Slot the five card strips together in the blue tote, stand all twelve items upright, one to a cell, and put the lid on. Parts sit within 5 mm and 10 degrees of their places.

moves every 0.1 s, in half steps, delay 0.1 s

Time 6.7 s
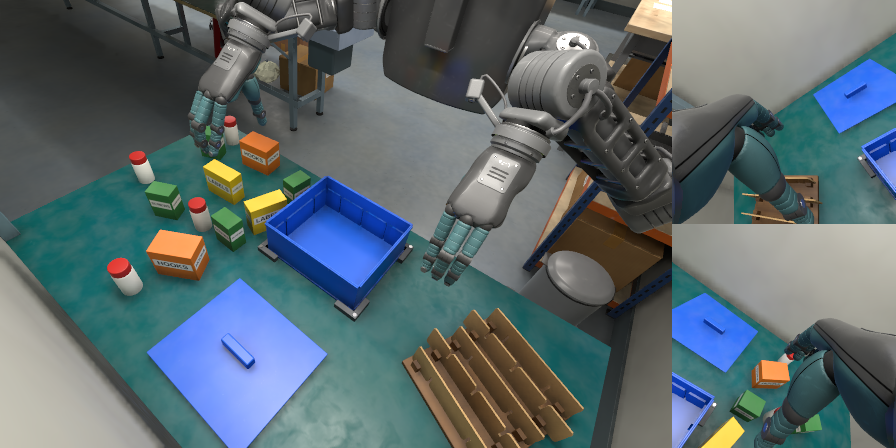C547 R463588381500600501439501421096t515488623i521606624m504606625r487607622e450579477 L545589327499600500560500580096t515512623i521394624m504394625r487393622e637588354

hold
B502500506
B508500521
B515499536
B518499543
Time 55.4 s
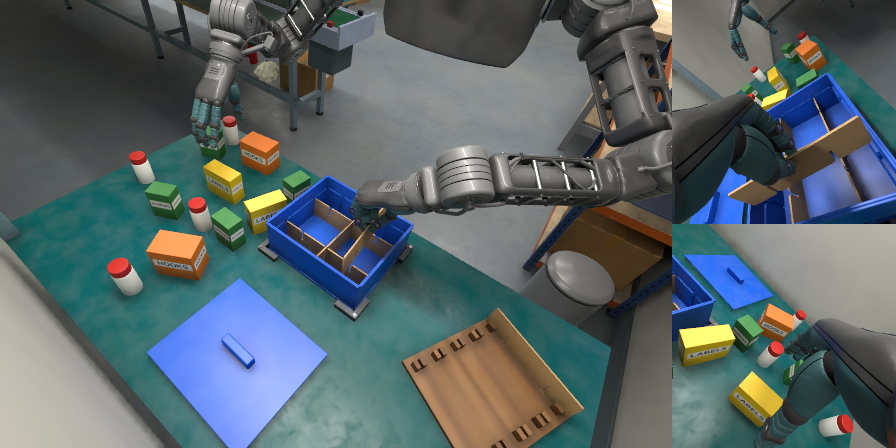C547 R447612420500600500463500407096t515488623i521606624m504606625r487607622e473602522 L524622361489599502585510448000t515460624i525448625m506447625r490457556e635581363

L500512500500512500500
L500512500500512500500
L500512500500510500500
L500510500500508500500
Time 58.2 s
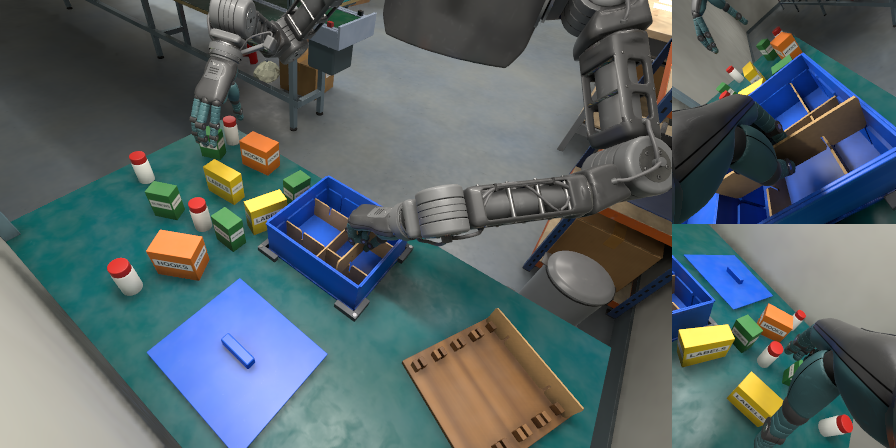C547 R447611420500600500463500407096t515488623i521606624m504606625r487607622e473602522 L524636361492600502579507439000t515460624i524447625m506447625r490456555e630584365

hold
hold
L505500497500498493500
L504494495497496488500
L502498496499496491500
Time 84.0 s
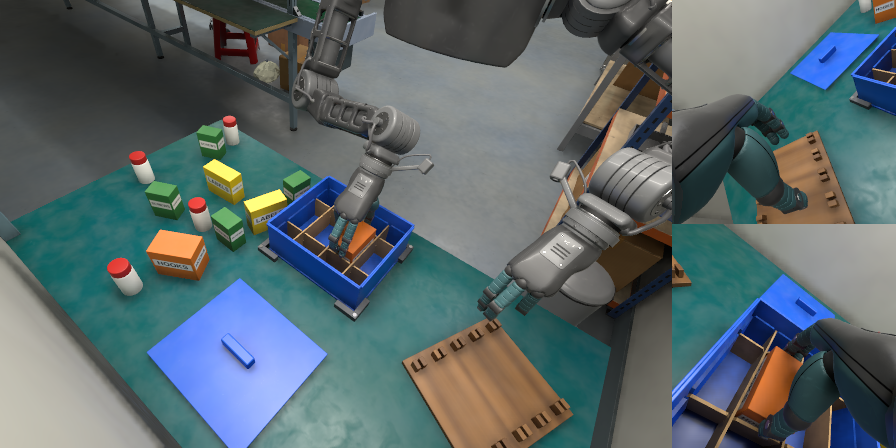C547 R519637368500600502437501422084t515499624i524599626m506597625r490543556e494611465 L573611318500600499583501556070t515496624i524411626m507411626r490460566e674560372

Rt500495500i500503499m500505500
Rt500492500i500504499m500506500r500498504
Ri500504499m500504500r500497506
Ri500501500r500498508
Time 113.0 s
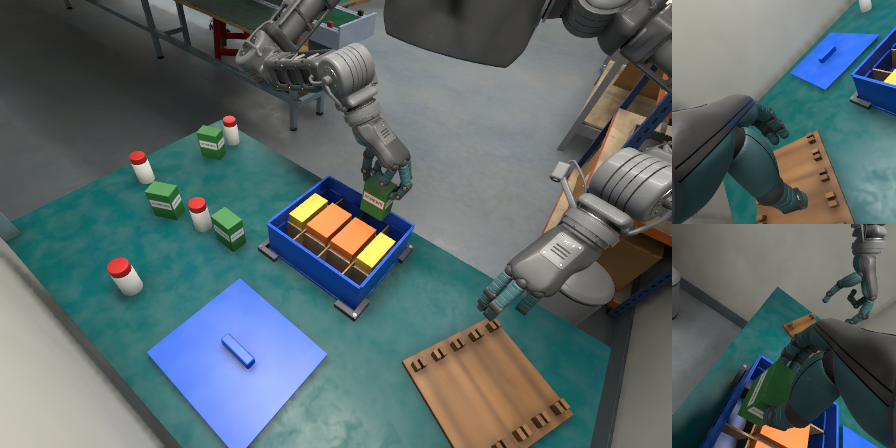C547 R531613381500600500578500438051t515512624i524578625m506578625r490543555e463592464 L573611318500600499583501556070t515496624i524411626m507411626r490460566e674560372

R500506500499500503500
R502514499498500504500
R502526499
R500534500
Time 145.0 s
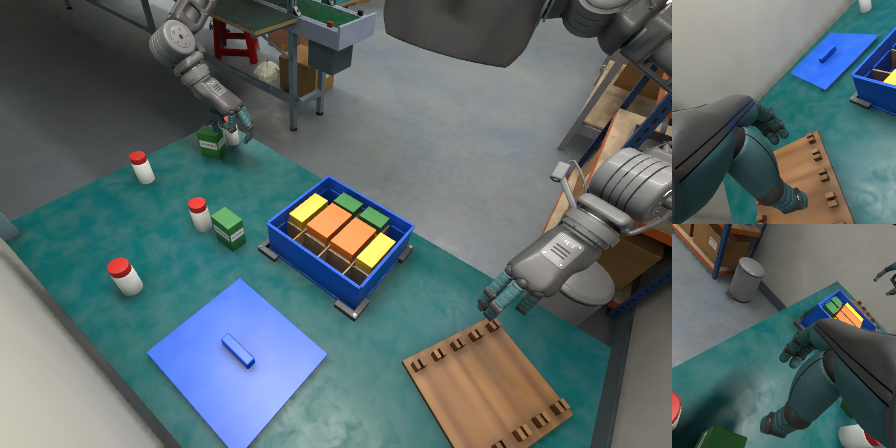C547 R439629446499600500595501468070t515504625i523589625m506590626r490540566e443549527 L573611318500600499583501556070t515496624i524411626m507411626r490460566e674560372

R434502545500490500500
R454502532501494502500
R475502517
hold
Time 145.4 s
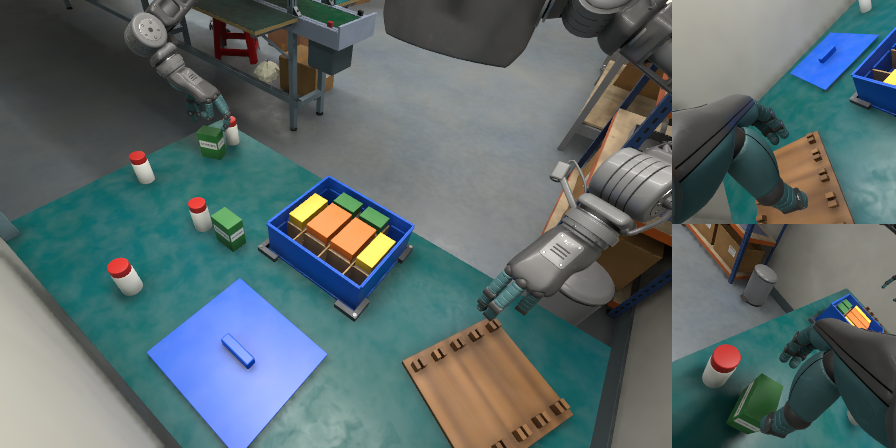C547 R426629455500600500597500474070t515504625i523589625m506590626r490540566e443548528 L573611318500600499583501556070t515496624i524411626m507411626r490460566e674560372

hold
hold
hold
R500514500
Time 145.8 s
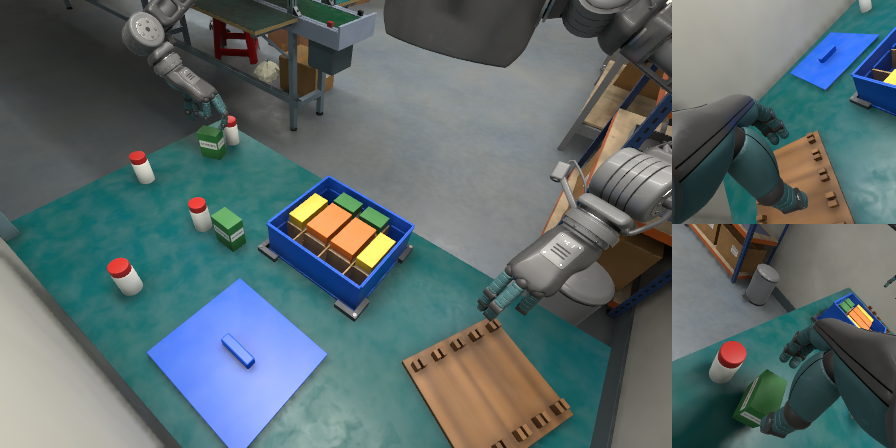C547 R426629455499600501597501474070t515504625i523589625m506590626r490540566e443548528 L573611318500600499583501556070t515496624i524411626m507411626r490460566e674560372

R500530500t500504500i500495500m500495500
R502536499
R502532499t500504500i500495500m500495500
R500522500t500504500i500495500m500495500
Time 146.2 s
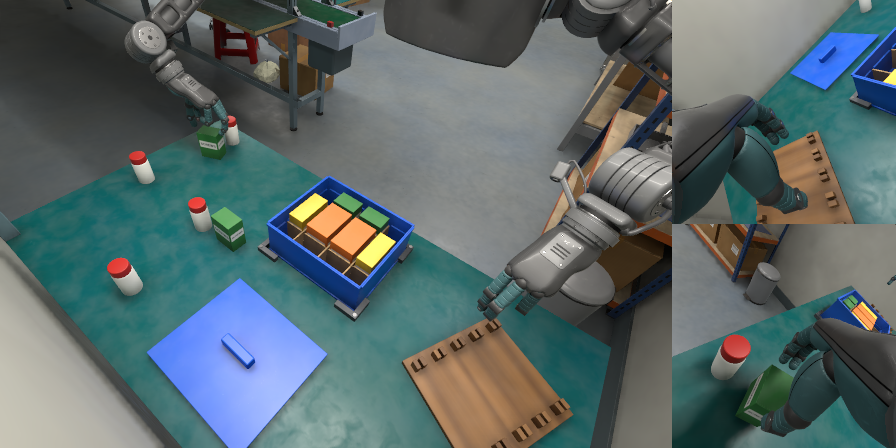C547 R426636455499600501597501474062t515508625i523584625m506585626r490540566e443553526 L573611318500600499583501556070t515496624i524411626m507411626r490460566e674560372

R500512500t500504500i500495500m500495500
Rt500504500i500495500m500495500
Rt500504500i500495500m500495500
Rt500499500i501500500m500494500
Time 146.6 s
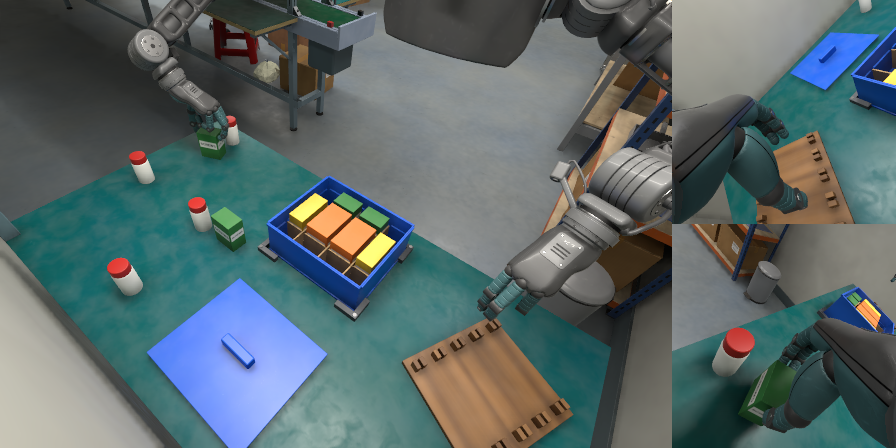C547 R426638455499600501597501474054t515511625i524579625m506580626r490540566e444555526 L573611318500600499583501556070t515496624i524411626m507411626r490460566e674560372

Rt500503500i500499500m500499499
Rt500508500i500498500m500498499r500500499
Rt500514499i499495500m500496499r500500497
R500496500m500495499
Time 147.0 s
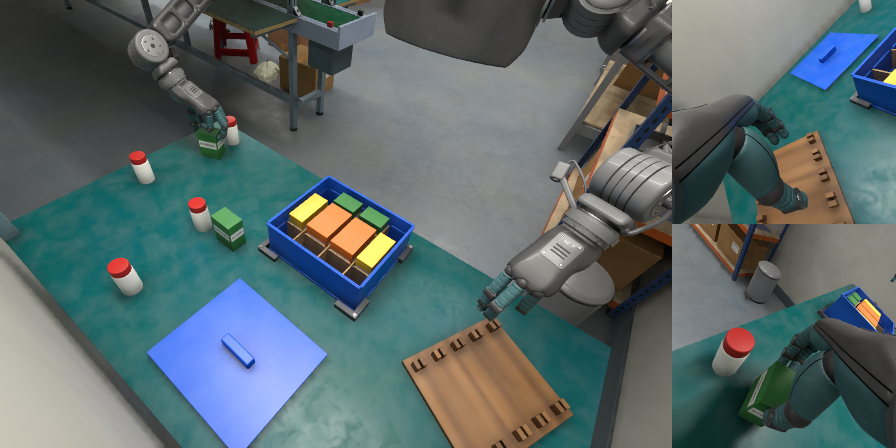C547 R426637455499600501596501474052t515512625i524579626m506579625r490540564e444555526 L573611318500600499583501556070t515496624i524411626m507411626r490460566e674560372

R500478500i499493499m500493499r500500497
R502454499r500500497
R507426492
R514406480500502500500t501512499r500500497
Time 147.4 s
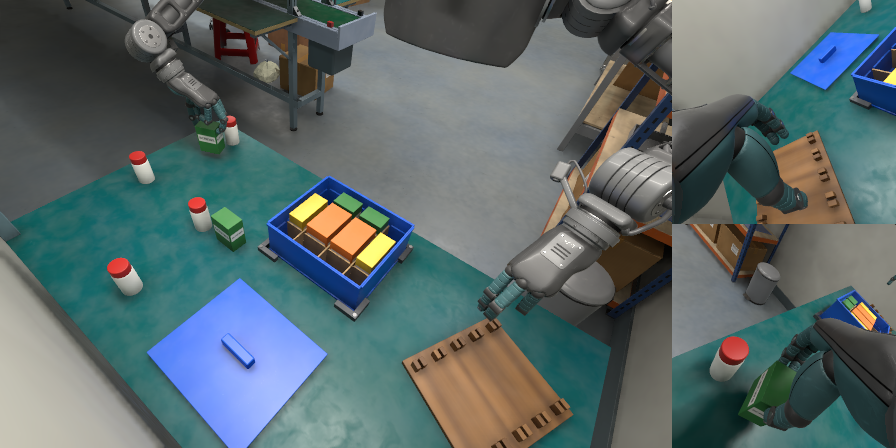C547 R427628454499600501596501474051t515512625i523578625m506578626r490540561e443548528 L573611318500600499583501556070t515496624i524411626m507411626r490460566e674560372

R528406461499504498500
R543420443499508498500r500501497
R557446427500510500500
R563470417500512500500
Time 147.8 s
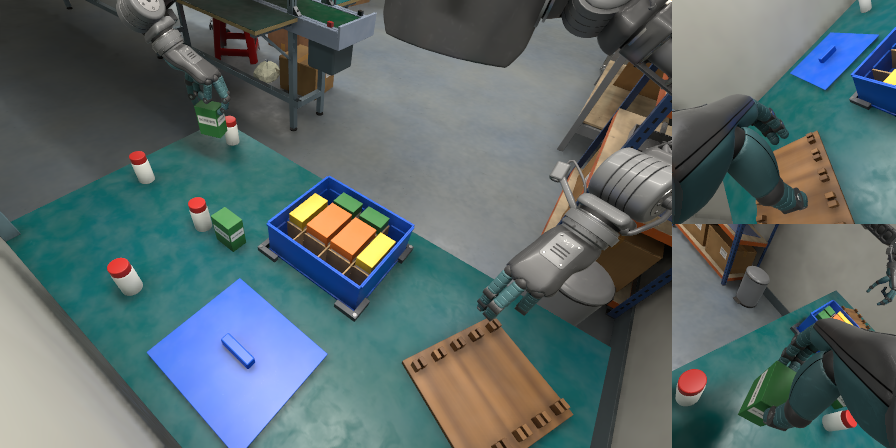C547 R437611440499600501595501468051t515512625i523578625m506578626r490541557e442546527 L573611318500600499583501556070t515496624i524411626m507411626r490460566e674560372

R567488412499512498500r500501499e496578458
R566498411499512498500e497574446
R566504411500512500500
R567504412500512500500r500501499
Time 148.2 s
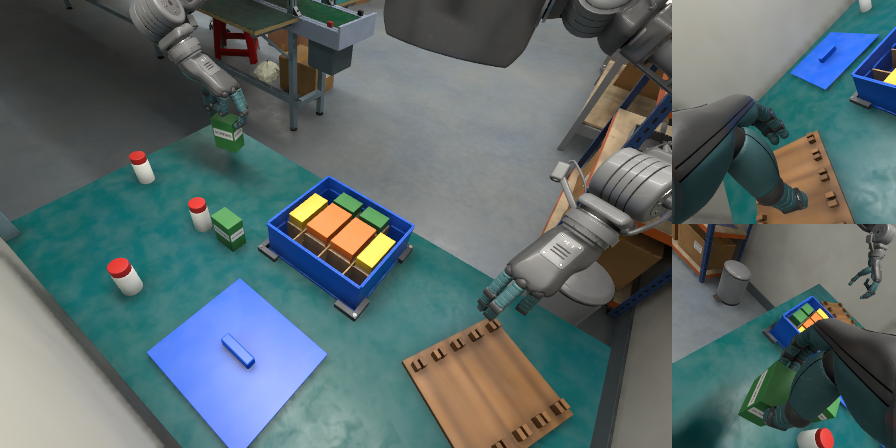C547 R450610423499600501592501460051t515512625i523578625m506578626r490542556e442563516 L573611318500600499583501556070t515496624i524411626m507411626r490460566e674560372

R567502412500512500500
R566504411500512500500
R566504411498512501500
R567504412498512501500
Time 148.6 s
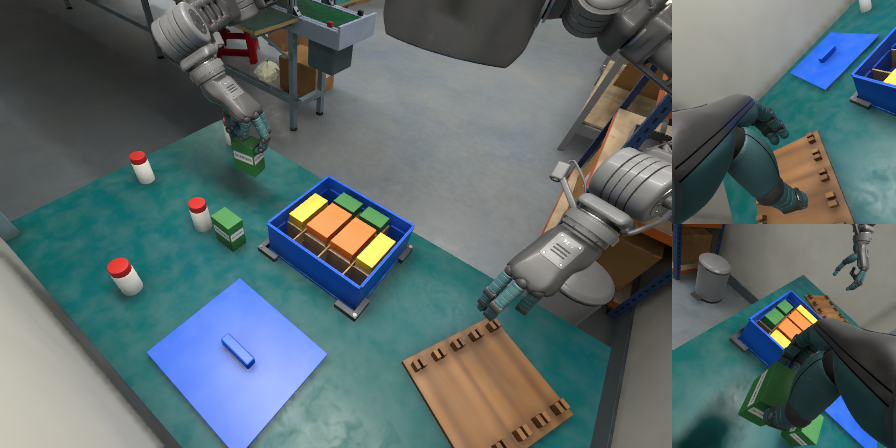C547 R466611401499600501587502451051t515512625i523578625m506578626r490543556e444575499 L573611318500600499583501556070t515496624i524411626m507411626r490460566e674560372

R567502412497512499500
R567502412499512498500
R567502412500512500500
R566502411498512501500
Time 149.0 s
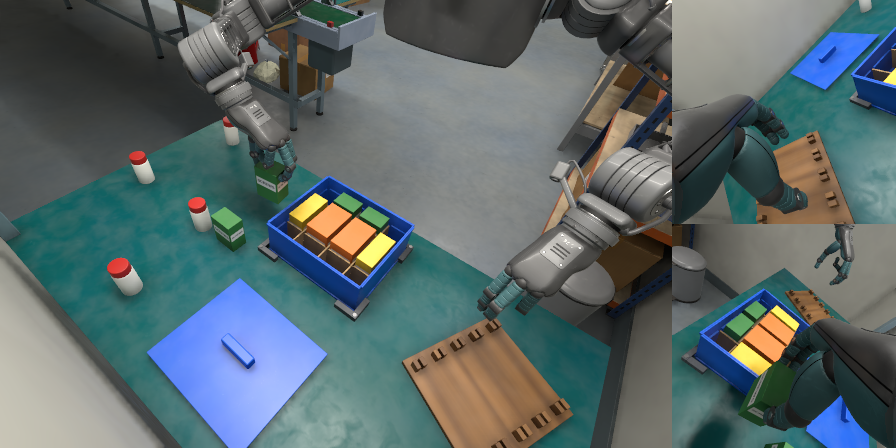C547 R481612382499600502582502443051t515512625i523578625m506578626r490543556e449582480 L573611318500600499583501556070t515496624i524411626m507411626r490460566e674560372

R566502411498512501500
R565502416498512501500
R551502433498508501500
R536502454500506500500
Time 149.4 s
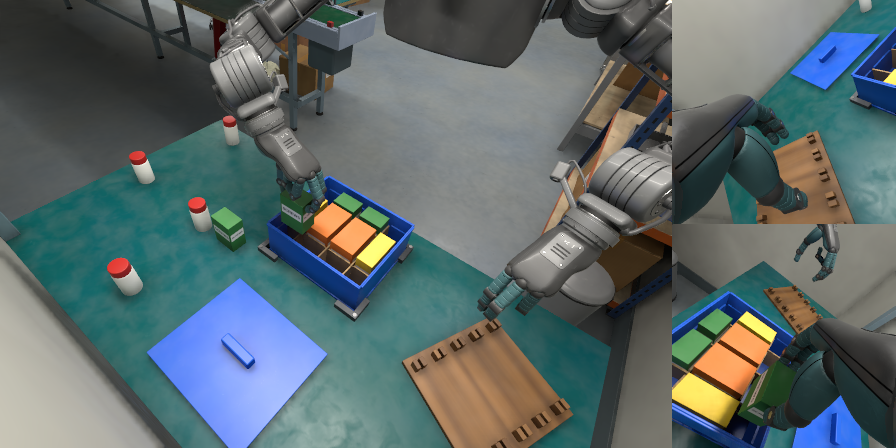C547 R493613366499600501578502438051t515512625i523578625m506578626r490543556e456584463 L573611318500600499583501556070t515496624i524411626m507411626r490460566e674560372

R517502478
hold
R500498500497500499500
hold
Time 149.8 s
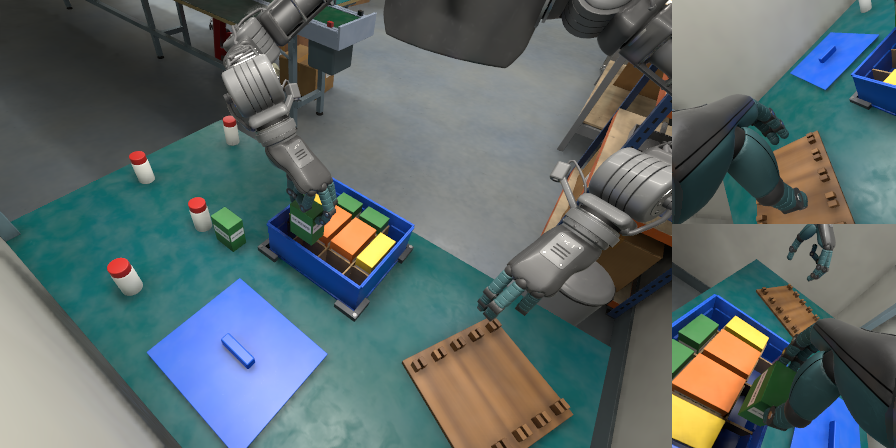C547 R495613363499600501577502437051t515512625i523578625m506578626r490543556e458584461 L573611318500600499583501556070t515496624i524411626m507411626r490460566e674560372

hold
R499506503
R499514503498500501500
R501524502
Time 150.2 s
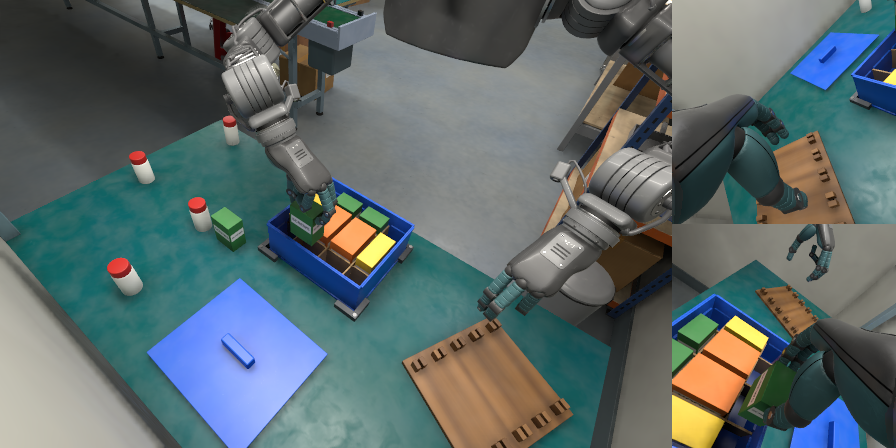C547 R495615364499600500577501437051t515512625i523578625m506578626r490543556e458585462 L573611318500600499583501556070t515496624i524411626m507411626r490460566e674560372

R500534500
R500540500
R500542500
R500544500
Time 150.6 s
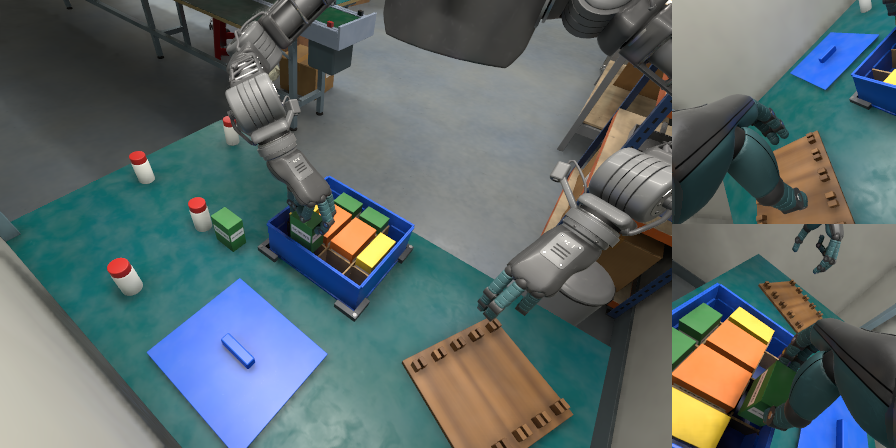C547 R495623364499600500577501437051t515512625i523578625m506578626r490543556e459587463 L573611318500600499583501556070t515496624i524411626m507411626r490460566e674560372

R500546500
R500544500
R500542500e503506505
R500534500
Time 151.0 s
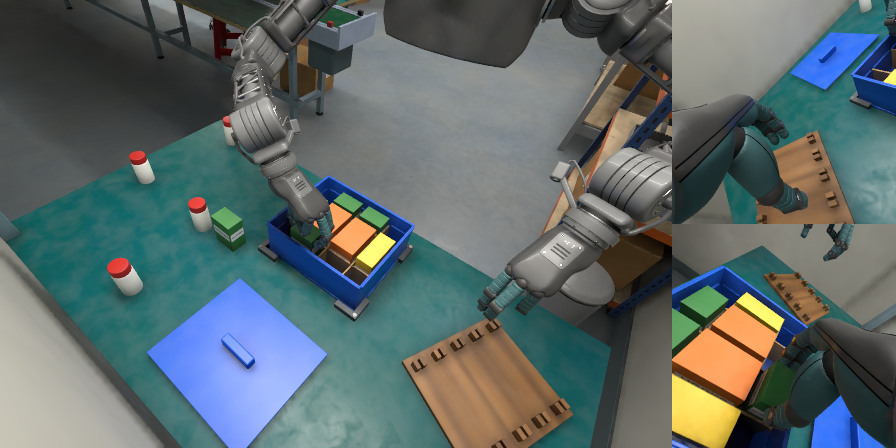C547 R495633364499600500577501437051t515512625i523578625m506578626r490543556e461590464 L573611318500600499583501556070t515496624i524411626m507411626r490460566e674560372

R497526499t500509499i500496500m500496499
R500518500t500503500i500499500m500498500
R500510500t500499500i500501500m500501500
Rt500497500i500503500m500503500
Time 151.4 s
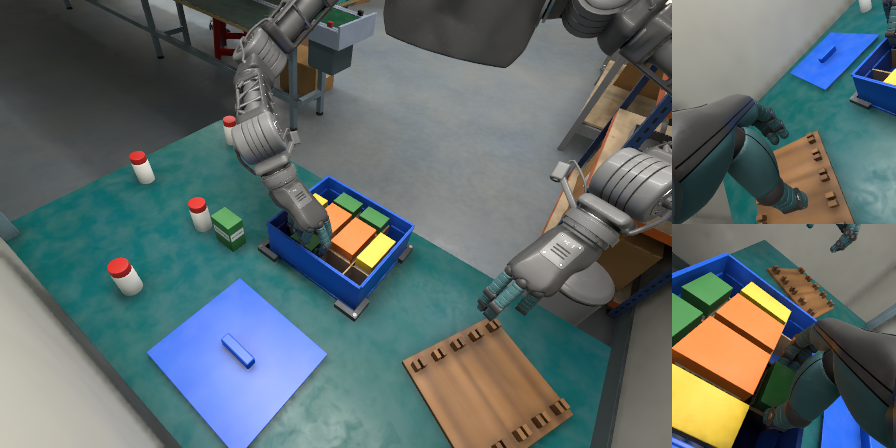C547 R495637364499600500577501437054t515510625i524579625m506579626r490543556e462591465 L573611318500600499583501556070t515496624i524411626m507411626r490460566e674560372

Rt500495500i500505500m500505500
Rt500495500i500507500m500507500r500498504
Rt500498500i500505500m500505500r500497506
R500498500t500501500i500502500r500498508
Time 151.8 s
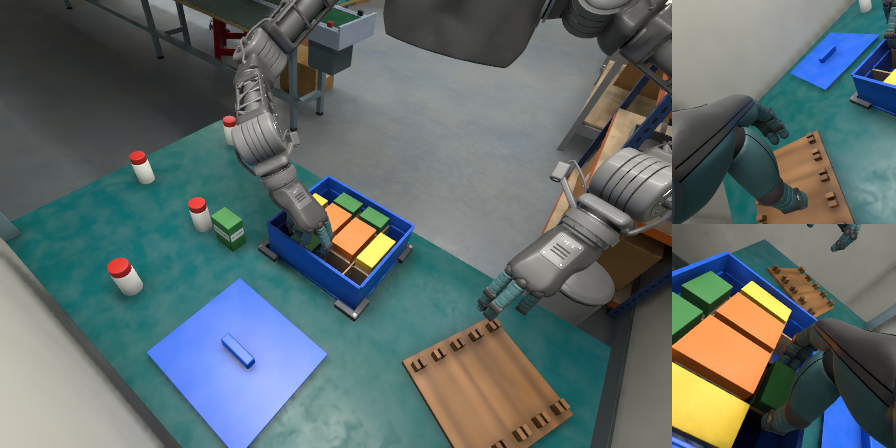C547 R495637364499600500577501437065t515506625i524586626m506586626r490540560e462591465 L573611318500600499583501556070t515496624i524411626m507411626r490460566e674560372

R500482500
R497464502t500498500i500503500m500503500r500500504
R473454509
R445456516i500503500
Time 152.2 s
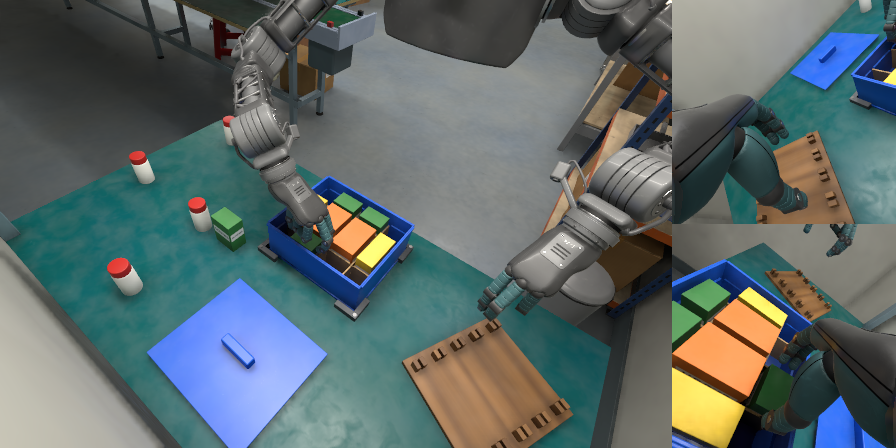C547 R493631364499600500577501437068t515506625i524588626m506588626r490540565e460589465 L573611318500600499583501556070t515496624i524411626m507411626r490460566e674560372

R421476523r500500501
R409496527
R404504530502500499500
R403506529
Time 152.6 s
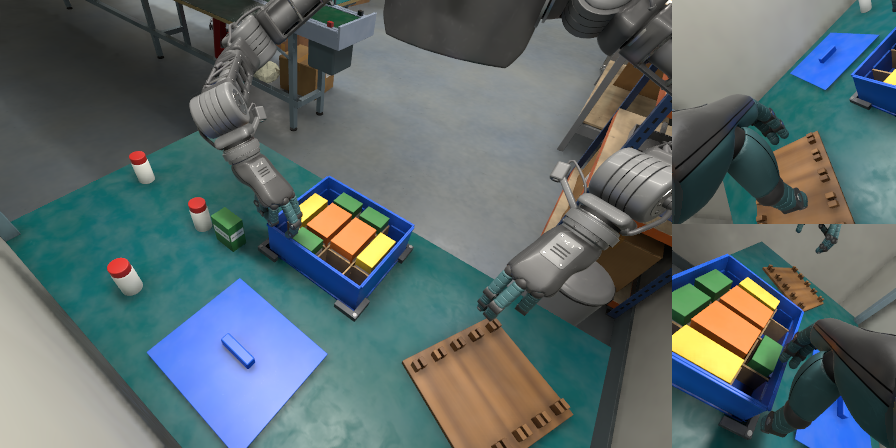C547 R474628370499600500577501437069t515505625i524589626m506589626r490540566e454585471 L573611318500600499583501556070t515496624i524411626m507411626r490460566e674560372

R403506529
R409504527
R430504522
R451502515
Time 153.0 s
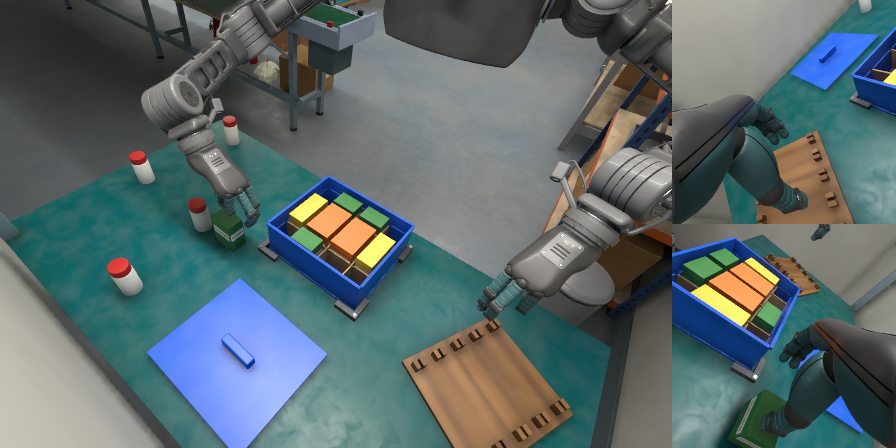C547 R455629376499600500577501437069t515505625i524589626m506589626r490540566e451583476 L573611318500600499583501556070t515496624i524411626m507411626r490460566e674560372

R476502507
hold
hold
hold
R502514499
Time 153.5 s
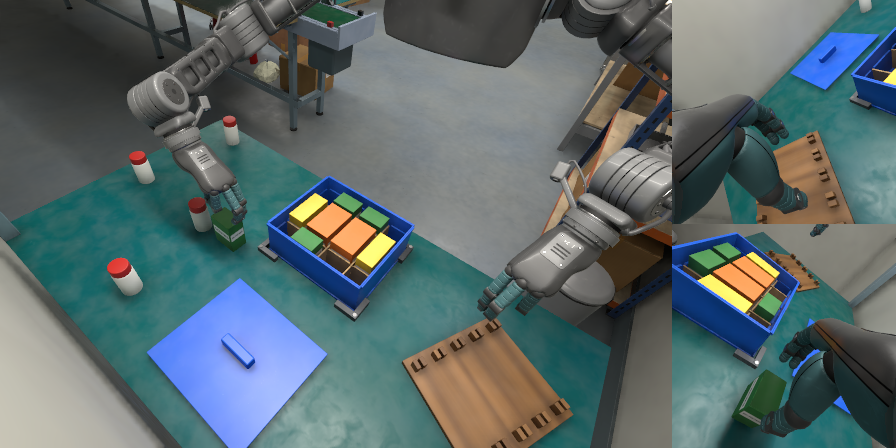C547 R452629377499600500577501437069t515505625i524589626m506589626r490540566e450582476 L573611318500600499583501556070t515496624i524411626m507411626r490460566e674560372

R501528497t500504500i500496500m500495500
R502536499
R502532499i500496500m500495500
R500522500t500504500i500496500m500495500
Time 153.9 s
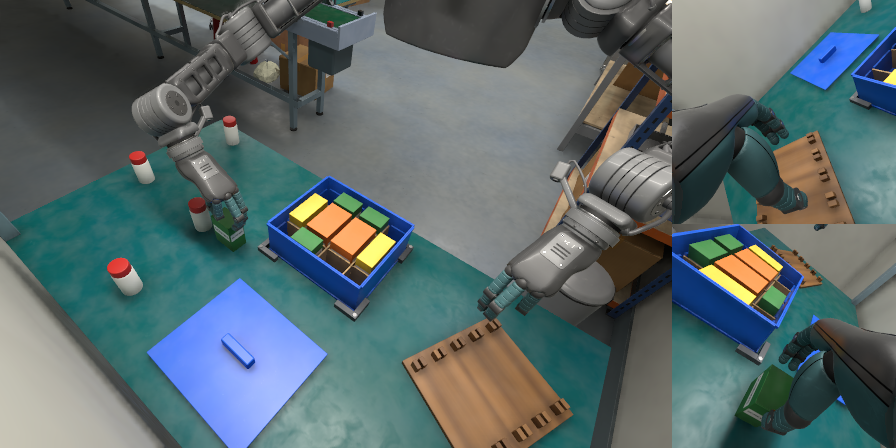C547 R452636377499600501577501437062t515508625i524585626m506584626r490540566e452584475 L573611318500600499583501556070t515496624i524411626m507411626r490460566e674560372

R500512500i500495500m500495500
Rt500503500m500495500
Rt500504500i500495500m500494500
Rt500499500i500495500m500500499
Ri500495500
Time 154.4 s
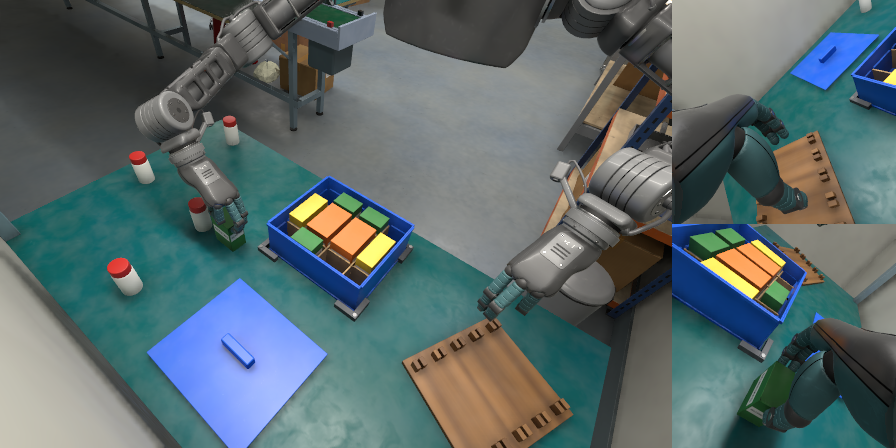C547 R452637377499600500577501437054t515511625i524580626m506579626r490540566e452585475 L573611318500600499583501556070t515496624i524411626m507411626r490460566e674560372

Rt500504500i500499500m500497499
Rt500510499i500498499m500494499r500500498
R498498501t501514499i499496499m500493499r500500497
R500480500
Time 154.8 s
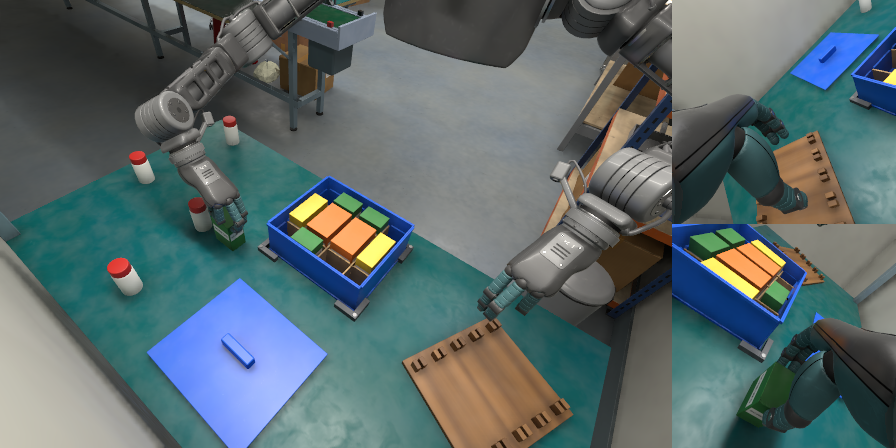C547 R452637377499600501577501437052t515512624i524578625m506578625r490540564e452585475 L573611318500600499583501556070t515496624i524411626m507411626r490460566e674560372

R502456499i499494500m500493499r500500497
R509428495t500512499r500500497e484476500
R520410491e484472496
R538410482r500500497e490476487
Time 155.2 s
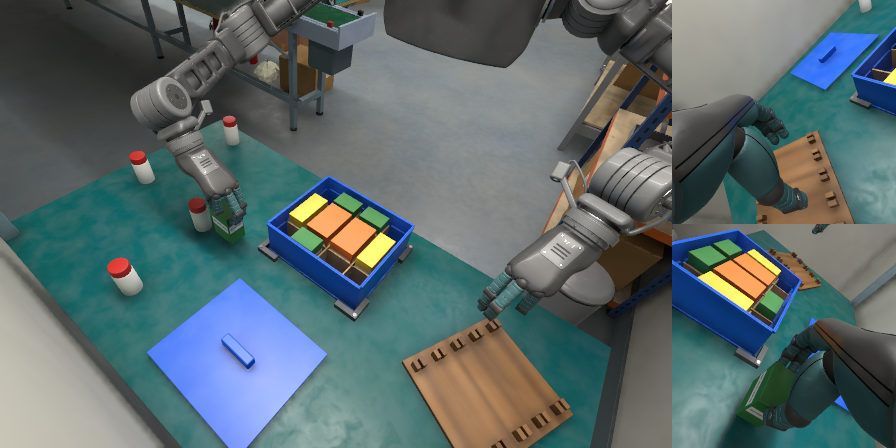C547 R453626376499600500577501436051t515512625i523578626m507578625r490540561e449580475 L573611318500600499583501556070t515496624i524411626m507411626r490460566e674560372

R559424475
R578446466r500501497
R589468462
R594486459
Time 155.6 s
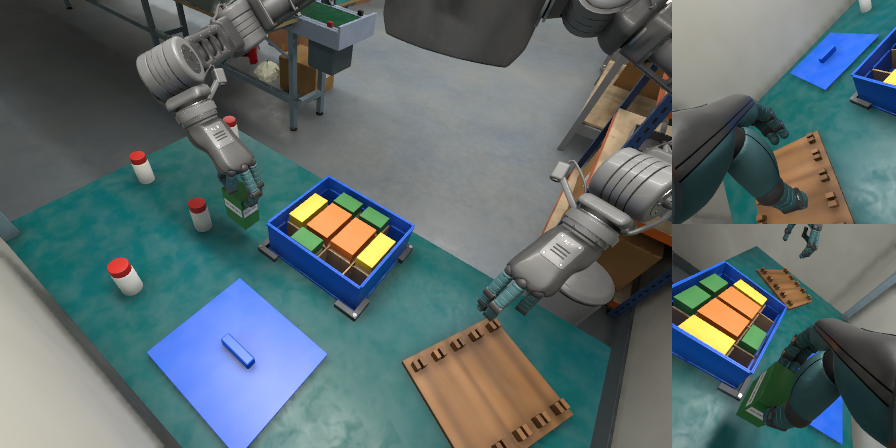C547 R470611369499600501577501436051t515512625i523578626m507578625r490541558e451579469 L573611318500600499583501556070t515496624i524411626m507411626r490460566e674560372

R599498459r500501499
R599504459
R596506458
R594506459499498498500i500495499r500501499
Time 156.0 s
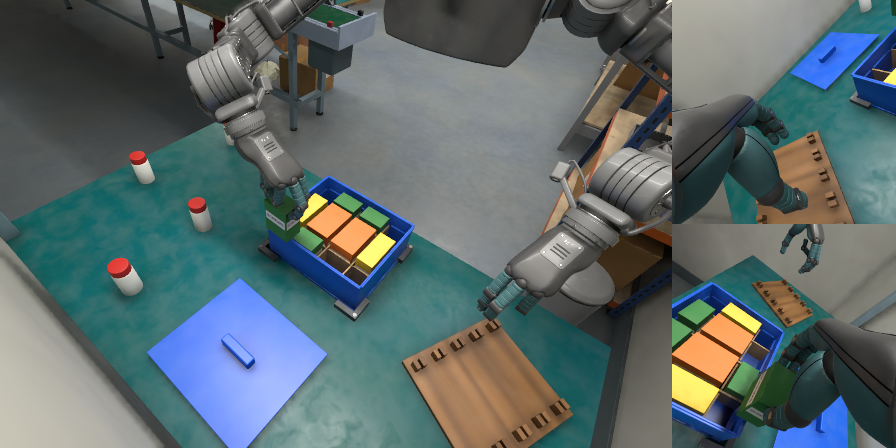C547 R491611360499600501577501437051t515512625i523578626m507578625r490542557e458581458 L573611318500600499583501556070t515496624i524411626m507411626r490460566e674560372

R591506461
R572504469
R550500478
R523500489
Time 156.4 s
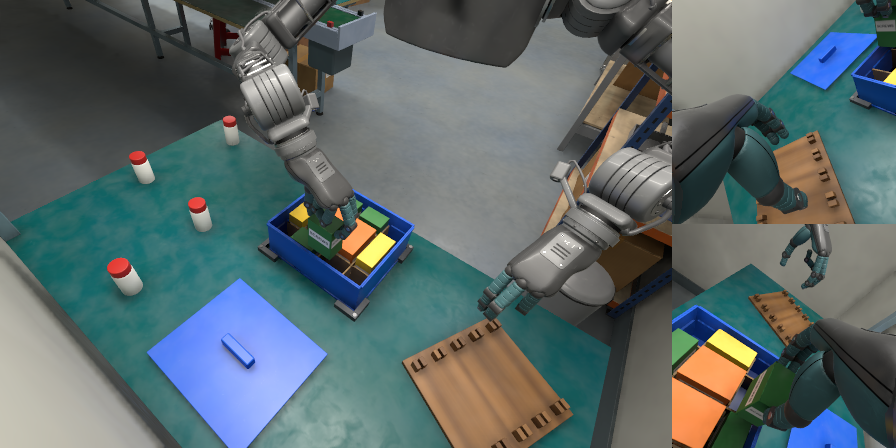C547 R506612353499600501578501437051t515512625i524578625m507578625r490543556e465583450 L573611318500600499583501556070t515496624i524411626m507411626r490460566e674560372

hold
hold
hold
hold
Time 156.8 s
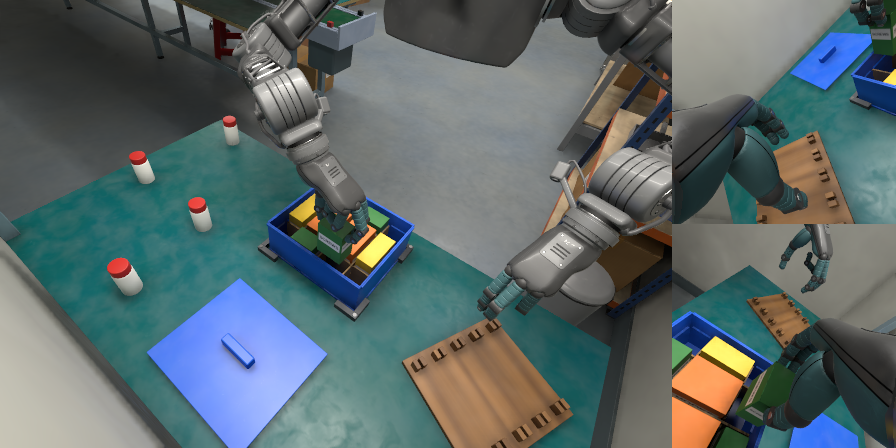C547 R508612352499600500578501437051t515512625i524578625m507578625r490543556e465583449 L573611318500600499583501556070t515496624i524411626m507411626r490460566e674560372

R503506501498498504500
R503514501494498506500
R503524501
R500534500
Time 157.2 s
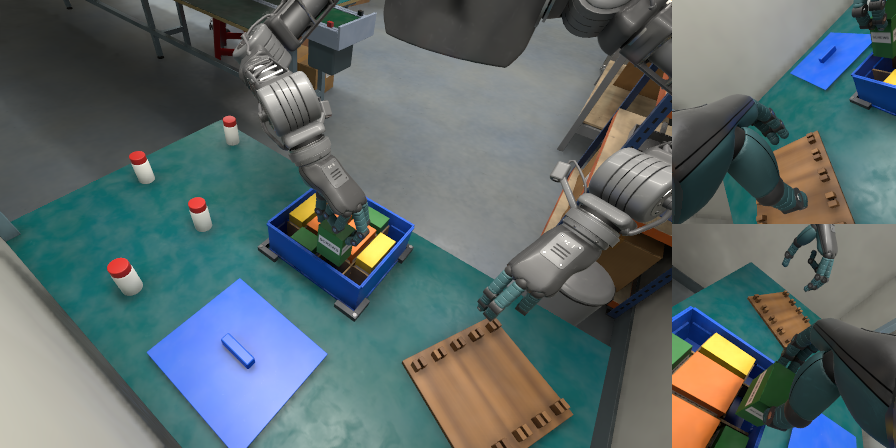C547 R508615352497600498578501438051t515512625i524578625m507578625r490543556e466584450 L573611318500600499583501556070t515496624i524411626m507411626r490460566e674560372

R500540500
R500542500
R500544500
R500546500e503508505
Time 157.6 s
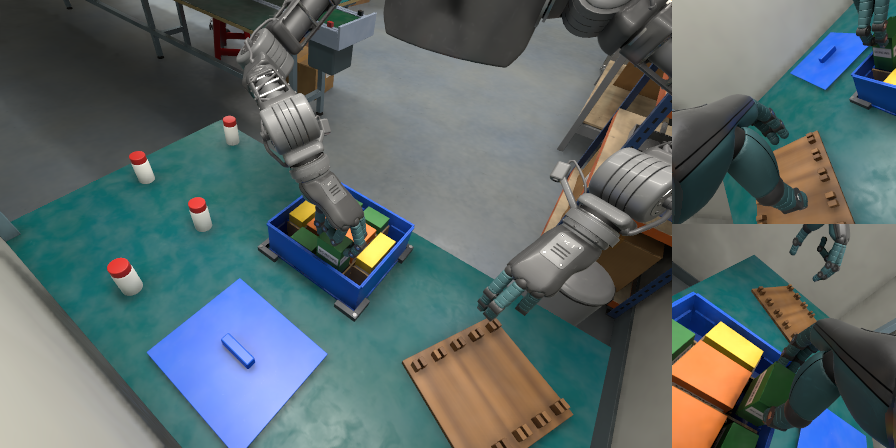C547 R508625353497600498578501438051t515512625i524578625m507578625r490543556e467587452 L573611318500600499583501556070t515496624i524411626m507411626r490460566e674560372

R500542500
R498536501
R500530500
R500524500t500509499i500496500m500495499
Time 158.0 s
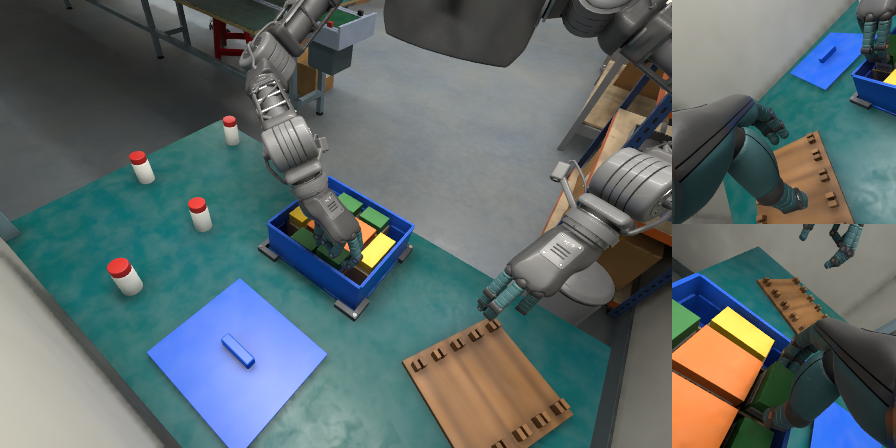C547 R508633353497600498578501438051t515512625i524578625m507578625r490543556e468589453 L573611318500600499583501556070t515496624i524411626m507411626r490460566e674560372

R500516500t500503500i500499500m500498500
R500508500501500502500t500499500i500501500m500501500
R498504501t500497500i500503500m500503500
Rt500496500i500503500m500503500
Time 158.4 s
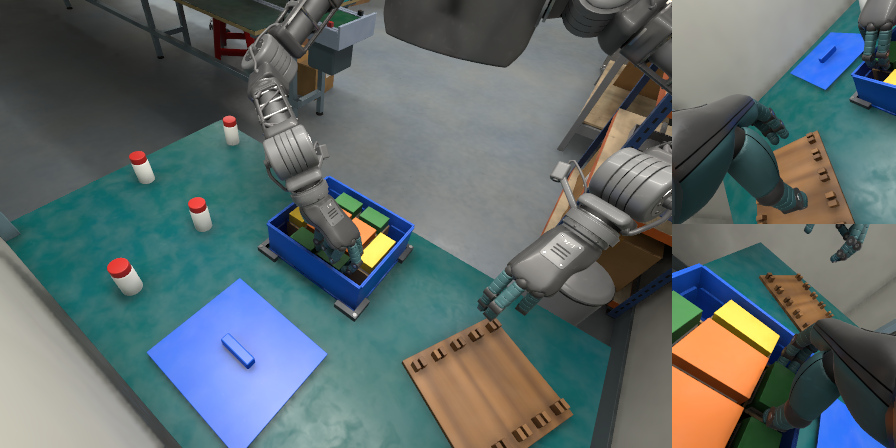C547 R508635353496600498578502438055t515511625i524581625m507580625r490543556e469589453 L573611318500600499583501556070t515496624i524411626m507411626r490460566e674560372

hold
hold
R498488501t500496500
R498474501
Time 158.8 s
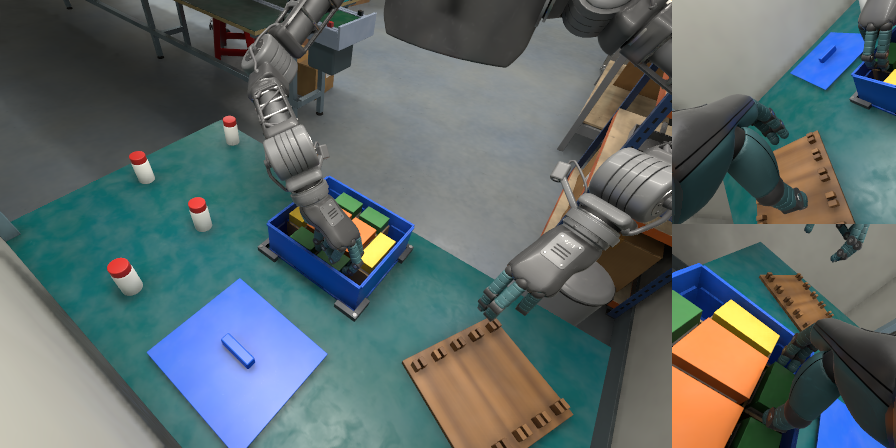C547 R508634353496600498578502438058t515509625i524582625m507582626r490543556e468589453 L573611318500600499583501556070t515496624i524411626m507411626r490460566e674560372

R498458501t500496500
R500450500t500497500
R502454499t500502500i500502500m500502500r500499504
R502466499r500498506
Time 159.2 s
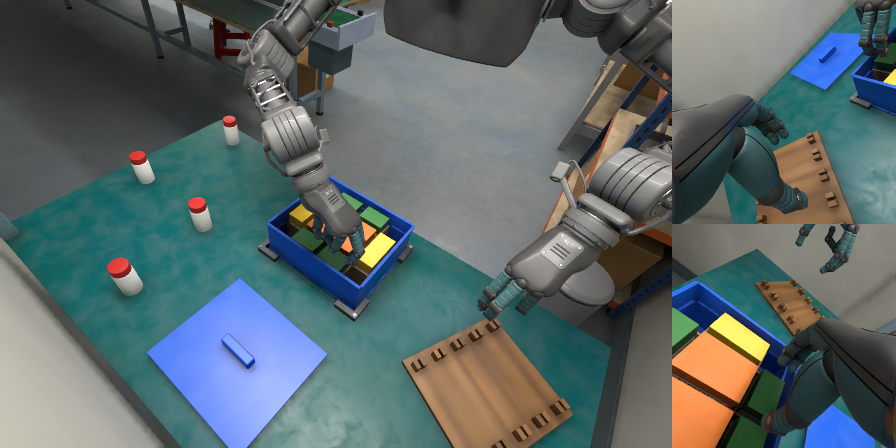C547 R508624353496600498578502438061t515507625i524583625m507582626r490542558e467586452 L573611318500600499583501556070t515496624i524411626m507411626r490460566e674560372

R501484502t500503500r500497507
Rt500502500r500499505
R500500500r500500504
hold
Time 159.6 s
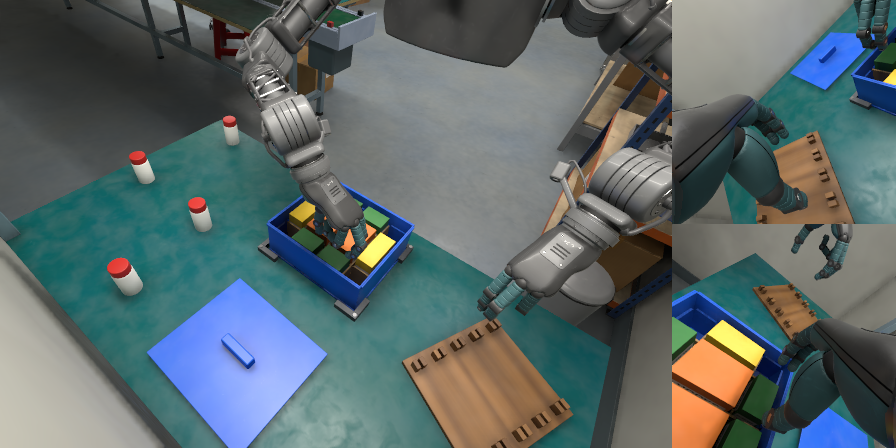C547 R508623353496600498578502438059t515509625i524584625m507583625r490540564e466586452 L573611318500600499583501556070t515496624i524411626m507411626r490460566e674560372

hold
Rr500500501
Ri499501500
Rt500495501i498507501m499489496
Rt500487500i495515500m498470480
Rt500482499i494518499m499464462
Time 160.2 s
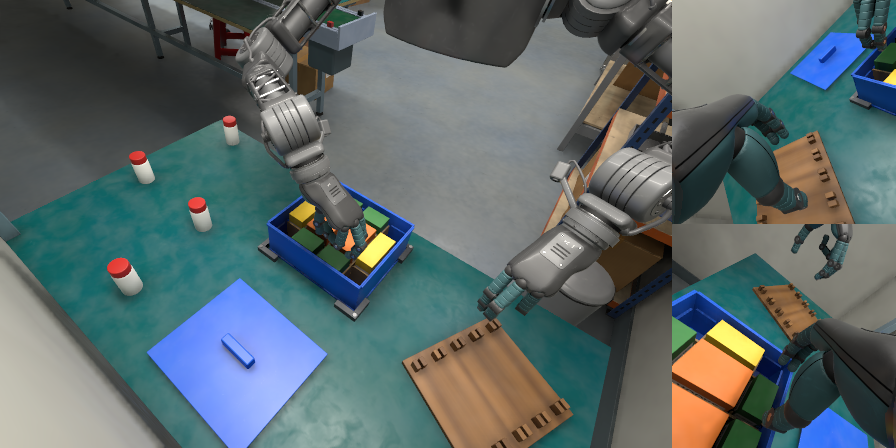C547 R508623353496600498578502438061t515507625i523588626m506576623r490540566e466586451 L573611318500600499583501556070t515496624i524411626m507411626r490460566e674560372

Rt500484498i494514498m501474459
Ri496507498
hold
Rm500499494
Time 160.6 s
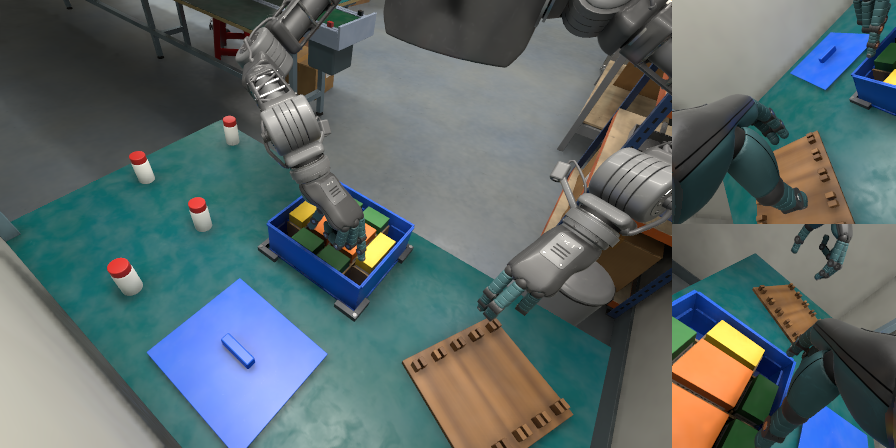C547 R508623353496600498578502438071t515489623i516605624m506544579r490540566e466586452 L573611318500600499583501556070t515496624i524411626m507411626r490460566e674560372

Rm500500496
R492496498500504500500t500511501i500489501m500500497
R475490496499510498500
R448490493501522497500t500514501i500487501
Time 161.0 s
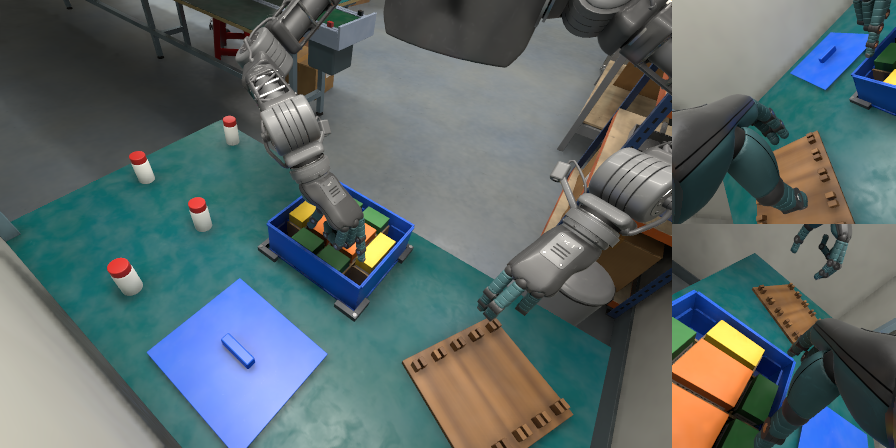C547 R507622352496600498577502436062t515494624i516599625m506543575r490540566e465586452 L573611318500600499583501556070t515496624i524411626m507411626r490460566e674560372

R417494493501536497500t499512500i499487500
R398498492500544500500t499512500i499486500
R391500492500546500500t500507500i500494500
R393502491500548500500t501505500i501496500m500500499r500500499
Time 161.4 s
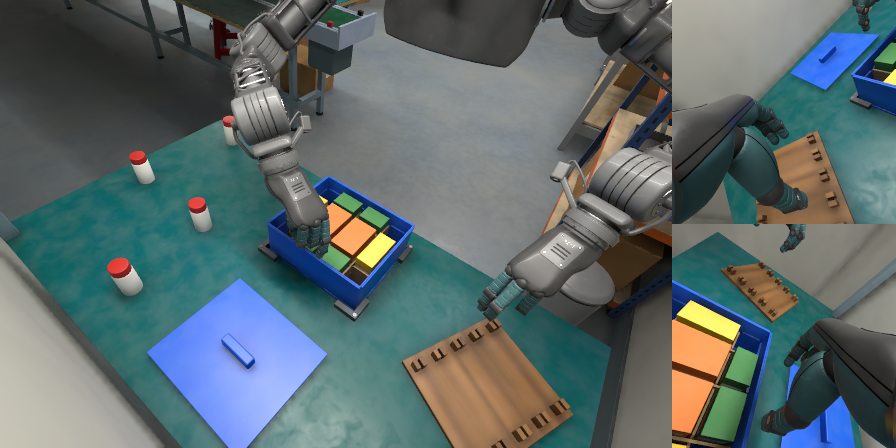C547 R488621351497600499557501418039t515509625i515582625m506543575r490540566e460584458 L573611318500600499583501556070t515496624i524411626m507411626r490460566e674560372

R393500491500548500500t500503500i500497500r500499500
R391500492499546498500t500503500r500500501
R391500492499546498500t500499500i500499500r500500501
R393500491500546500500t500504500i500495500r500500499
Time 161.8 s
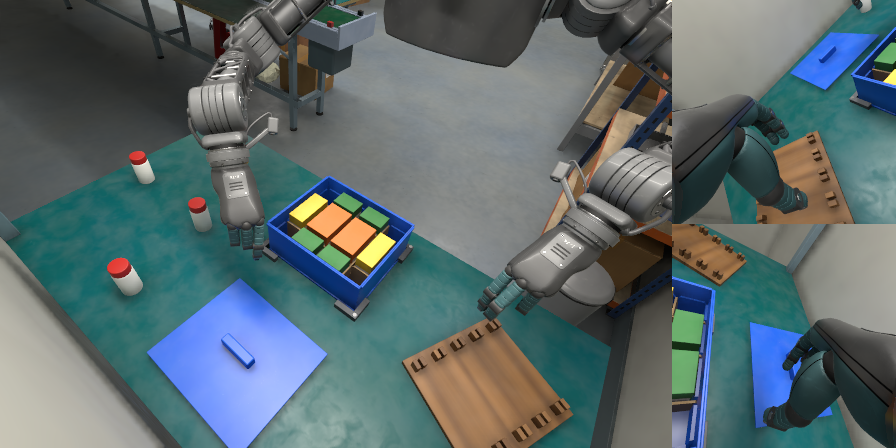C547 R465621349499600500524501403033t515513625i515579625m506543574r490540566e457583461 L573611318500600499583501556070t515496624i524411626m507411626r490460566e674560372

R393498491500548500500t500502500i500499500r500500499
R393498491500548500500t500504500i500496500
R391500492498546501500t500500499i500502500r500500501
R393500491498546501500t500499500
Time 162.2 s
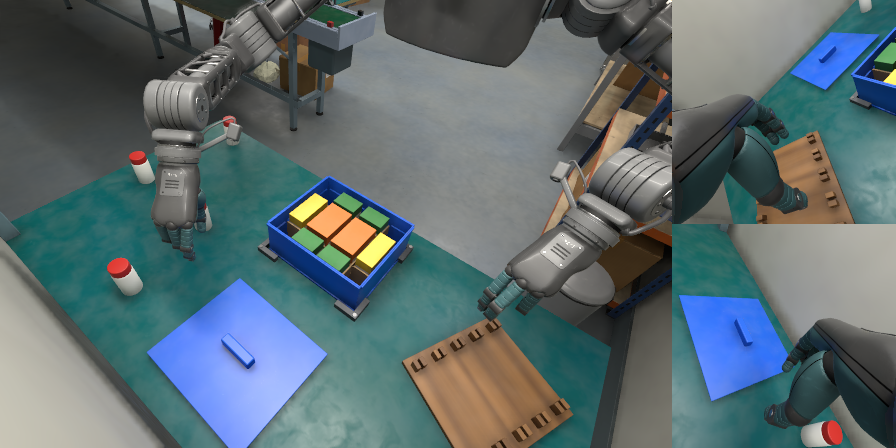C547 R438621347499600501484501401029t515516624i515576625m506543574r490540566e456580459 L573611318500600499583501556070t515496624i524411626m507411626r490460566e674560372

R393500491500546500500t500499500e499472470
R395504491500546500500e502468464
R398514492500544500500
R424528493500534500500
